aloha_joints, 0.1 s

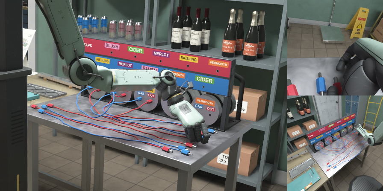R joints 30 14 73 -40 -73 105, 512 -393 6, 29 -18 -94, -52 -86 0, 23, tips 22 27 129, 23 86 130, 8 52 90, -14 48 80. Torso joints 758. Base. Camera -860 -985 558, 82 51 -25, 54 -84 7
[0.522, 0.253, 1.272, -0.690, -1.274, 1.834, 0.20, 0.022, 0.027, 0.129, 0.023, 0.086, 0.130, 0.008, 0.052, 0.090, -0.014, 0.048, 0.080, 0.758, 0.000, 0.000, 0.000]

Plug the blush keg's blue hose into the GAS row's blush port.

[0.537, 0.219, 1.308, -0.688, -1.267, 1.824, 0.20, 0.022, 0.027, 0.129, 0.022, 0.086, 0.130, 0.008, 0.052, 0.090, -0.014, 0.048, 0.080, 0.758, 0.000, 0.000, 0.000]
